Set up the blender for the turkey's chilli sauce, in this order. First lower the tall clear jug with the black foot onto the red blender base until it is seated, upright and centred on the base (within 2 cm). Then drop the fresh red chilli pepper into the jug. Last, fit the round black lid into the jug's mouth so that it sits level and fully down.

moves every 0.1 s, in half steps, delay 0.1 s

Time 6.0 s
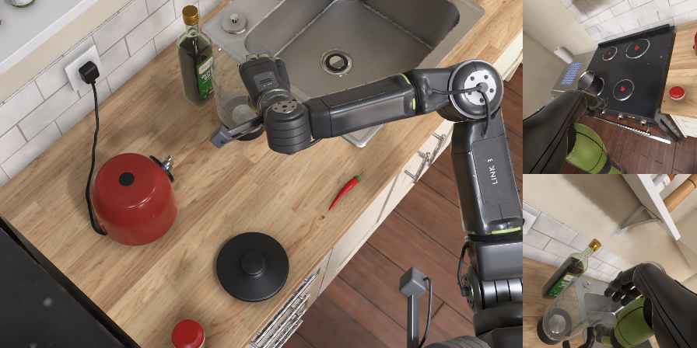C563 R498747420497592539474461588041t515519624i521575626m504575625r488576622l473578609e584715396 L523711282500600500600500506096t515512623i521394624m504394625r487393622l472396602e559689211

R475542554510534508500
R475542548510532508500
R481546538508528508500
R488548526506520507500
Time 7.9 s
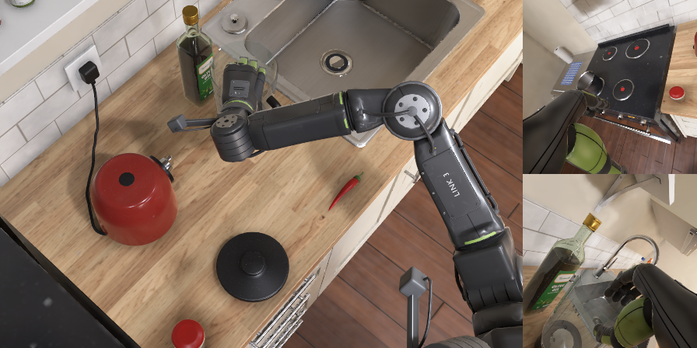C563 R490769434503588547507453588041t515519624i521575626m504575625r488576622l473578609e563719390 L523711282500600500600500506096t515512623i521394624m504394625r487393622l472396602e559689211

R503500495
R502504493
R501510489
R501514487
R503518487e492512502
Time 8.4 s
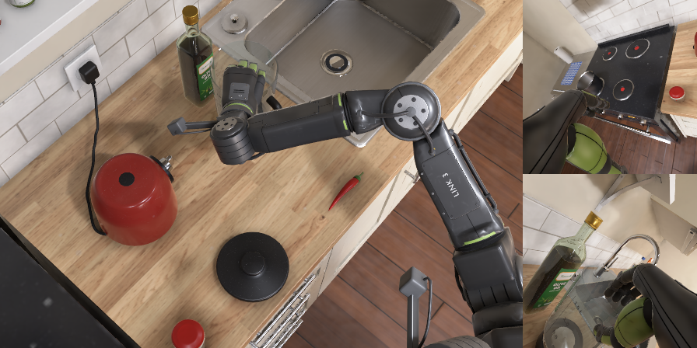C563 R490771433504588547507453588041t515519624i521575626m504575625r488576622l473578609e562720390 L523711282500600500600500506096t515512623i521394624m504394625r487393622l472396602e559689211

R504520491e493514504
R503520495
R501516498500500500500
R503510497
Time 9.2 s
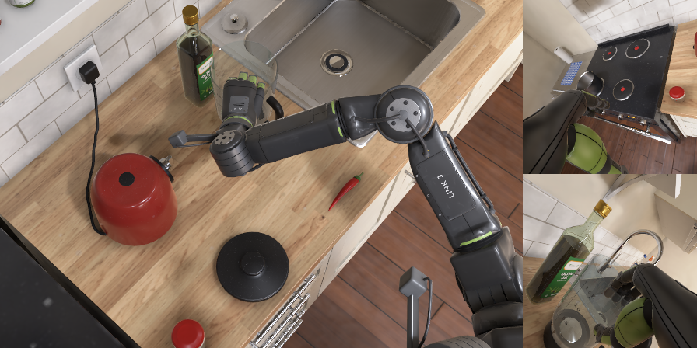C563 R490778432504588547507453588041t515519624i521575626m504575625r488576622l473578609e560722391 L523711282500600500600500506096t515512623i521394624m504394625r487393622l472396602e559689211

Rt500505500i500494500m500495500r500495500l500496500
hold
Ri500494500m500495500r500495500l500496500
Rt500503500i500494500m500495500r500495500l500496500
Rt500503500i500494500m500495500r500495500l500501500
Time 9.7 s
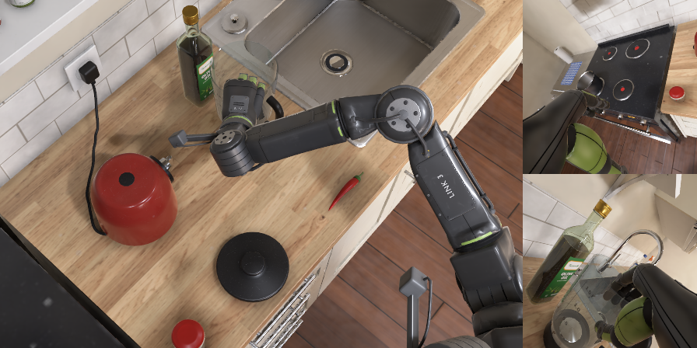C563 R490778432504588547507453588031t515524624i521568626m504570625r488570622l473574609e561722391 L523711282500600500600500506096t515512623i521394624m504394625r487393622l472396602e559689211

Rt500503500i500494500m500495500r500494500
Rt500504500i500494500m500495500r500494500
Ri500494500m500495500r500494500
R501498498t500504500i500494500m500495500r500494500
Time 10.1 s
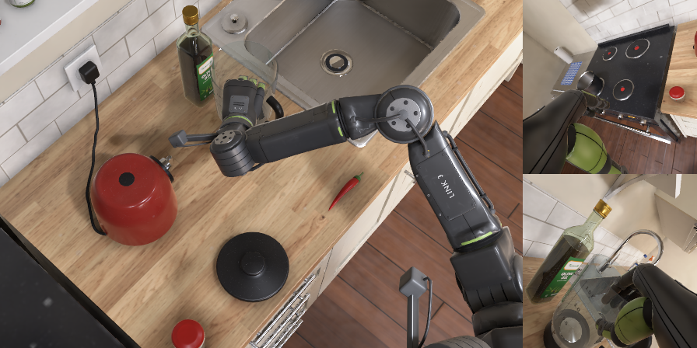C563 R490778432504588547507453588020t515527624i521561626m504563625r488563622l473575609e561722391 L523711282500600500600500506096t515512623i521394624m504394625r487393622l472396602e559689211

Rt500504500i500494500m500495500r500494500
Rt500504500i500494500m500495500r500494500
Rt499504500i500499499m500495500r500494500
Rt499504500i500500499m500495500r500494500
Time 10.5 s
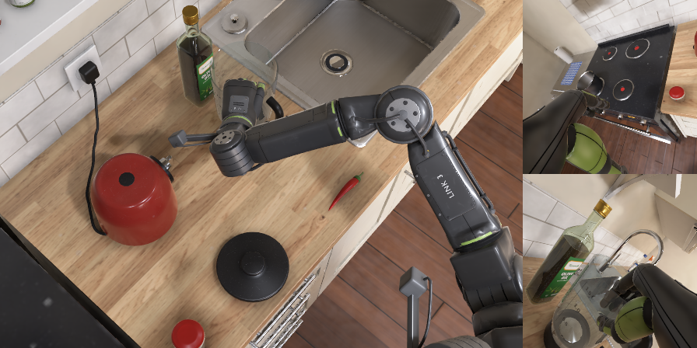C563 R490778432504588547507453588009t516532624i521555626m504557625r488556622l473575609e560722390 L523711282500600500600500506096t515512623i521394624m504394625r487393622l472396602e559689211

Rt500504500m500495500
Rt500505500m500495500r500499499
Rt501514495i499492497m500497498r501495498
Rt503528488i499485494m500494496r501493497l500499500
Rt505537479i499479490m501491494r501491496l500498500
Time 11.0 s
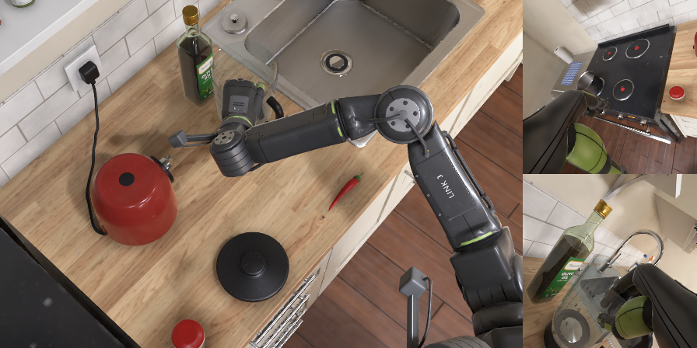C563 R490778432504588546507453588003t515536625i521555625m504552626r487555623l473575609e560722390 L523711282500600500600500506096t515512623i521394624m504394625r487393622l472396602e559689211

R503492497
R503488497t505536480i499480490m501490494
R503476495502498499500t504535481i500479490m500490495l500498500
R503460489502496499500m500491495
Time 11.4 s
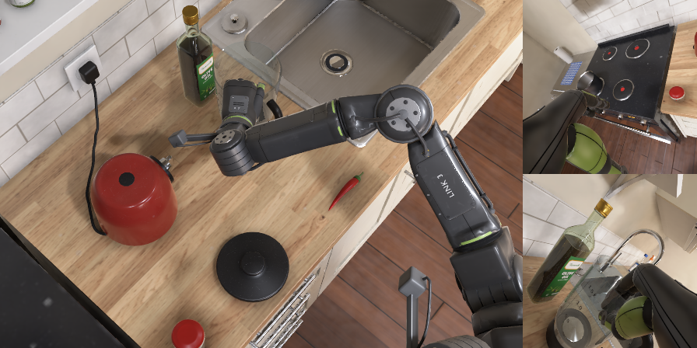C563 R490778432504589546507454589000t516538623i519553624m505550624r487552622l472574609e561722391 L522711282500600500600500506096t515512623i521394624m504394625r487393622l472396602e559689211

R505442478502492501500t503536480r501495498l500498500
R503430466504486501500
R498418453504478499500t502536480l500498500e529474501
R490412445504474499500e527476499
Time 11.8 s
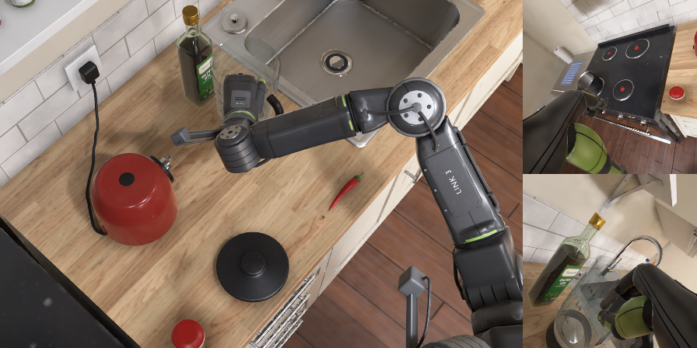C563 R490768428500589546502454589000t517538624i521553625m503550624r487552622l472572609e565718391 L522711282500600500600500506096t515512623i521394624m504394625r487393622l472396602e559689211

R481414443502472499500e519472493
R471420444502472499500r501494497l501497500
R462422444502472499500
R456424443504470499500
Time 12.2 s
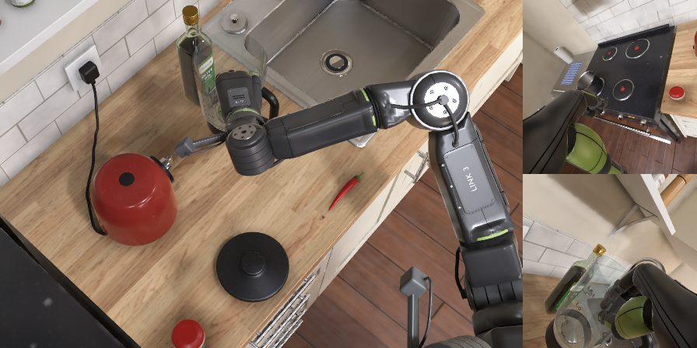C563 R486752417491589545484454587000t517538624i521553625m503550624r487552622l472570609e570712390 L523711282500600500600500506096t515512623i521394624m504394625r487393622l472396602e559689211

R450430445504468501500l500497499
R446438444502468501500
R442444443502470501500
R437452440502470501500
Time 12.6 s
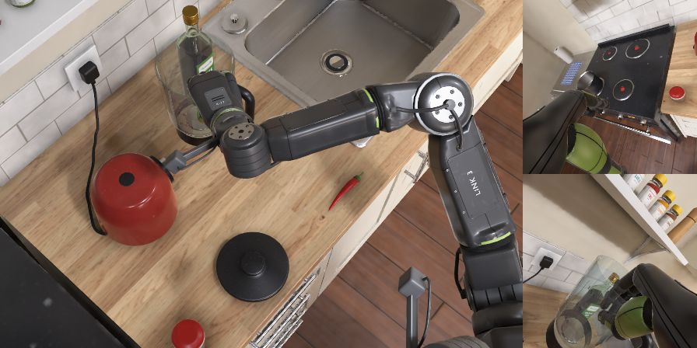C563 R474738405481589542464454581000t517538624i521553625m503550624r487552622l472566609e568706384 L522711282500600500600500506096t515512623i521394624m504394625r487393622l472396602e559689211

R434464439502468501500t501536480m501492496l501499500e467498476
R434476437502468501500
R439488442503470503500
R446496444503472503500
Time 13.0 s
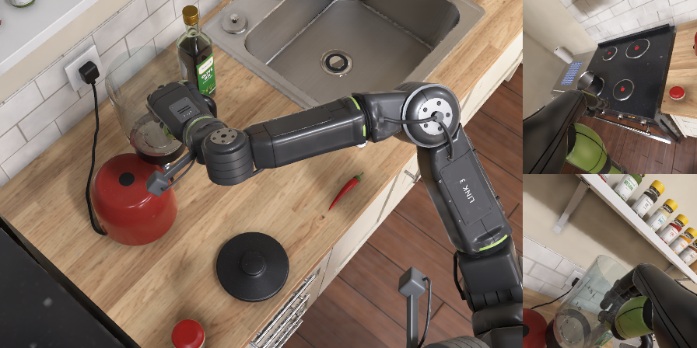C563 R459732392473589536446455571000t517538624i521553625m503550624r487552622l472566609e561704378 L522711282500600500600500506096t515512623i521394624m504394625r487393622l472396602e559689211

R462502456503478503500
R476502471503486503500e481514499
R490498484502492501500e486516504
R500496494t500536480m502492495r501495498e494508502
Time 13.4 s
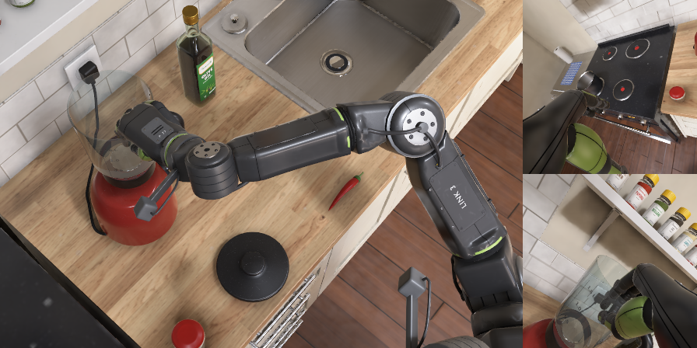C563 R449734382466589531435454561000t516538624i521553625m503550624r487552622l472566609e556706376 L522711282500600500600500506096t515512623i521394624m504394625r487393622l472396602e560689211

hold
R505492497505500503500
hold
hold
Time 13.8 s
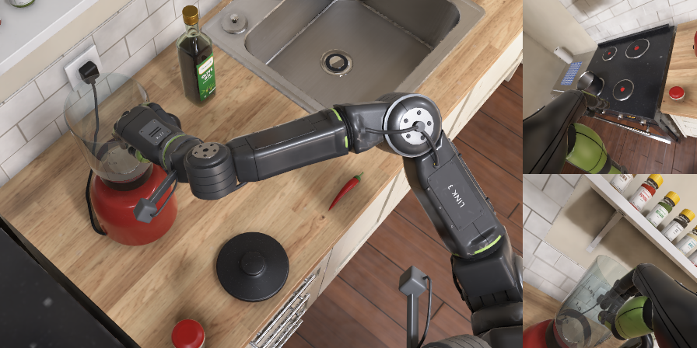C563 R448735382466589531434454560000t516538624i521553625m505550624r487552622l472566609e556707376 L523711282500600500600500506096t515512623i521394624m504394625r487393622l472396602e560689211

R503494495
R501496498
R499500498
R499504496502500499500
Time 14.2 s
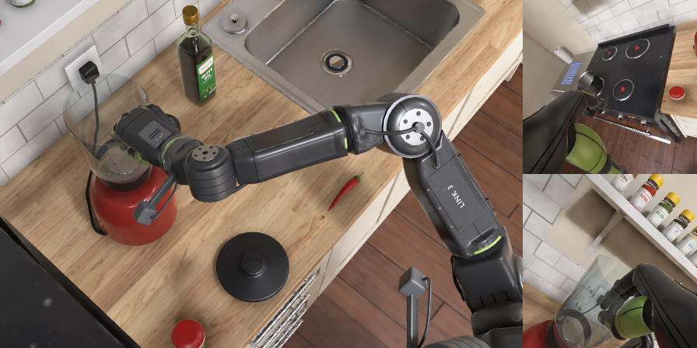C563 R448735381466589531434454560000t516538624i521553625m505550624r487552622l472566609e556707376 L522711282500600500600500506096t515512623i521394624m504394625r487393622l472396602e560689211

R501508496
R501508496
R503506497t499536480m500493496r501494497
R503502497
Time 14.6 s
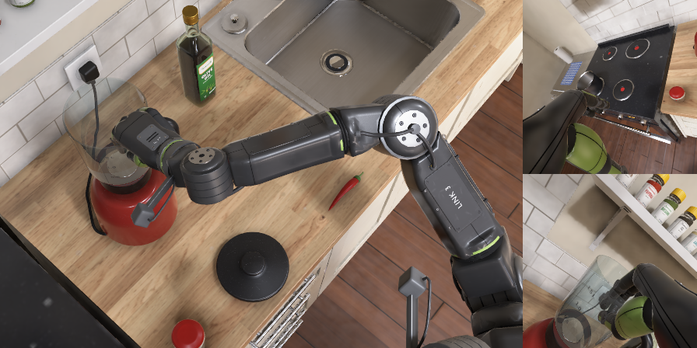C563 R447738381467589531434455560000t516538624i521553625m505550624r487552622l472566609e555707376 L522711282500600500600500506096t515512623i521394624m504394625r487393622l472396602e560689211

R503498497
hold
hold
R505492497
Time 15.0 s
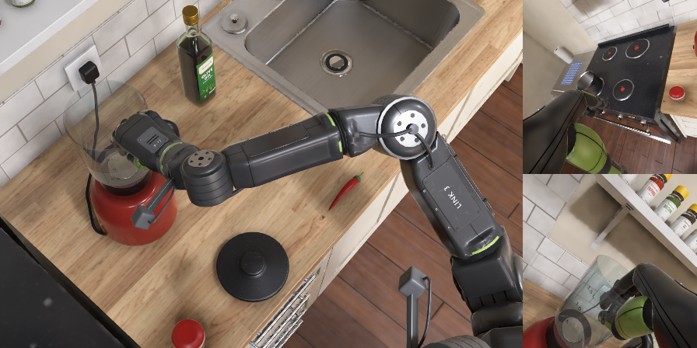C563 R447740382467589531434455560000t516538624i521553625m504550624r487552622l472566609e554708376 L522711282500600500600500506096t515512623i521394624m504394625r487393622l472396602e560689211

hold
hold
R503496497500500500500t499528487i499484493m500494497r501495498
Rt499510497i500494498m500498499r500498499
Rt500499500i500501500m500501500r500501500l500501500
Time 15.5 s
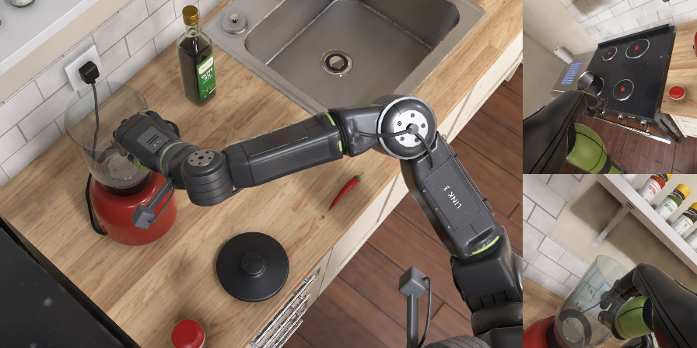C563 R447740382467590530434456560000t516537624i521553625m504550625r487552622l472566609e554708376 L522711282500600500600500506096t515512623i521394624m504394625r487393622l472396602e560689211

Rt500497500i500503500m500503500r500503500l500504500
Rt500496499i500505500m500505500r500505500l500505500
Rt499489499i500515500m500513499r500517500l501509501
Rt499489500i500512500m500514500r499514500l500507500
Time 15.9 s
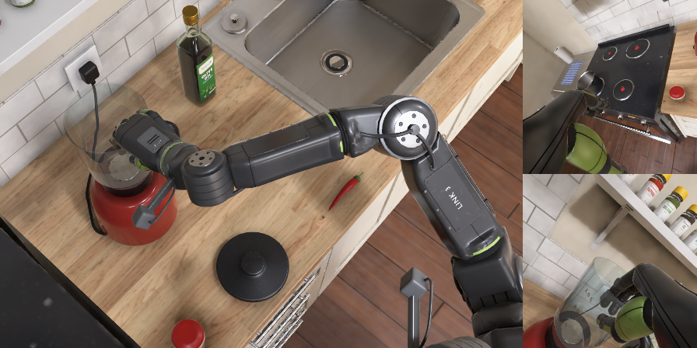C563 R447739381467589531434455560008t516532624i521557625m504554625r487556622l472570609e554708376 L523711282500600500600500506096t515512623i521394624m504394625r487393622l472396602e560689211

Rt499494501m500512501r500510500l501502500
Rr501503499l500496500
hold
Rt500501500m500501500l500497500
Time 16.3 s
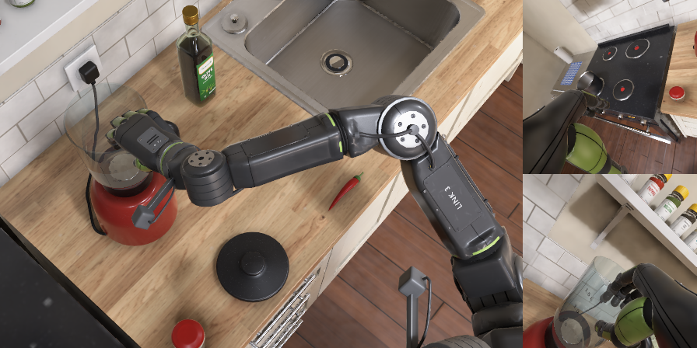C563 R447740382467589531434455560028t515524625i521568625m504568625r487569622l472573609e554708376 L522711282500600500600500506096t515512623i521394624m504394625r487393622l472396602e559689211

hold
hold
hold
R503488497t500494500i500507501m500506500r500506500l500506500
R503478497t500491500i500510501m500510500r500509500l500510500
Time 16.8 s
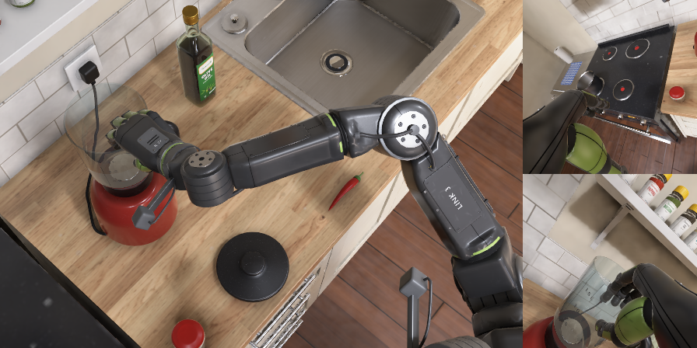C563 R447740381467589531434455560028t515525624i521568625m504568625r487569621l472571609e554708376 L523711282500600500600500506096t515512623i521394624m504394625r487393622l472396602e559689211

R505462497
R507450494
R513442486m500501500e499496498
R522442475e502498501
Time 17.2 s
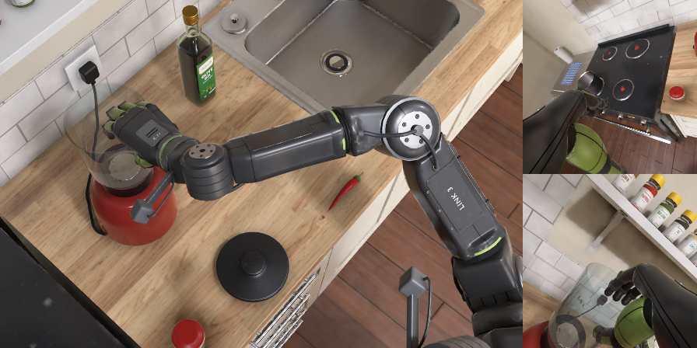C563 R448733381467589531434455560046t515517624i521577626m504578625r487578621l472580609e555706375 L522711282500600500600500506096t515512623i521394624m504394625r487393622l472396602e559689211

R538454465e515488502
R550464456e525480502
R553470451e525480502
R550478454
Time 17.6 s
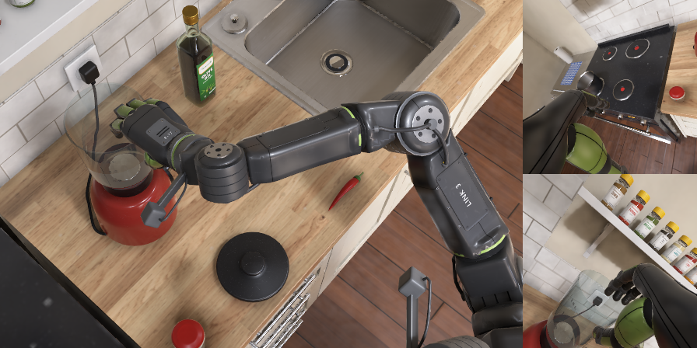C563 R455723375467589531434455560047t515516624i521577626m504578625r487578621l472580609e559703375 L522711282500600500600500506096t515512623i521394624m504394625r487393622l472396602e559689211

R536486466
R523492477
hold
hold
